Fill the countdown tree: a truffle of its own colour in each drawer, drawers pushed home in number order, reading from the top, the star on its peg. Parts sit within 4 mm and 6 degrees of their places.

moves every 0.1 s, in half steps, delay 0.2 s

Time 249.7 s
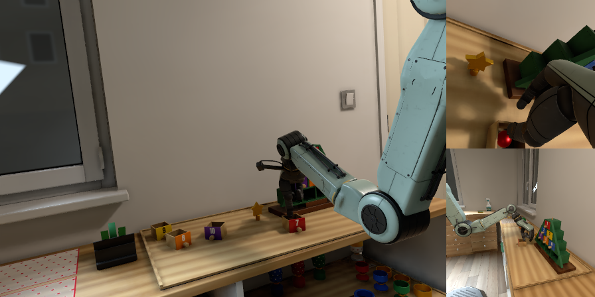C506 R549582505500600500520500598015t519532649i520581651m507553589r487548580e576554399

hold
hold
R501498496
R501498493
R502500491
R502500491
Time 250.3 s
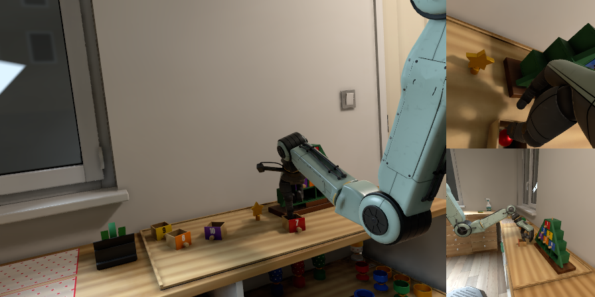C506 R549583504500600500520500598015t519532649i520581651m507553589r487548580e576554398

R504500493
R503500494
hold
R500498500
R500494500
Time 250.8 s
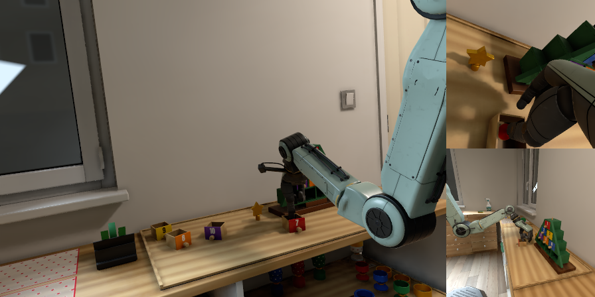C506 R549583502500600500520500598015t519532649i520581651m507553589r487548580e577555396

R499488501
R499476501
R500464500
R500460500
R500464500
